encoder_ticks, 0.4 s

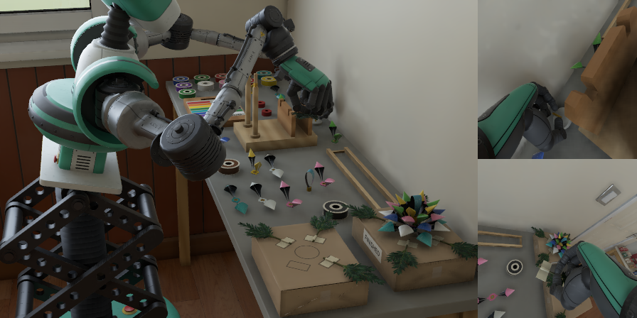R joints 99 72 -51 122 68 -113 72, 474 -328 259, 0 0 -100, 81 -59 0, 0, tips 18 37 106, 19 51 108, 7 45 65, -10 42 58, -22 41 52. L joints 105 48 -106 71 105 -34 -14, 702 252 13, 9 -5 -100, -86 50 -10, 6, tips 17 -32 107, 18 -62 108, 6 -43 74, -10 -40 66, -21 -39 60. Torso joints 152. Base. Camera 17 -1592 774, 21 88 -42, 97 -23 0
3175,2868,1464,3440,2816,761,2868,0,18,37,106,19,51,108,7,45,65,-10,42,58,-22,41,52,3248,2596,838,2859,3246,1665,1889,6,17,-32,107,18,-62,108,6,-43,74,-10,-40,66,-21,-39,60,152,0,0,2048

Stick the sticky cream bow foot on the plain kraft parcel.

3175,2869,1464,3440,2816,761,2868,0,18,42,104,20,47,106,7,44,65,-10,41,58,-21,41,52,3239,2594,840,2855,3244,1673,1886,5,17,-34,107,18,-60,108,6,-44,74,-10,-41,66,-21,-39,59,153,0,0,2048
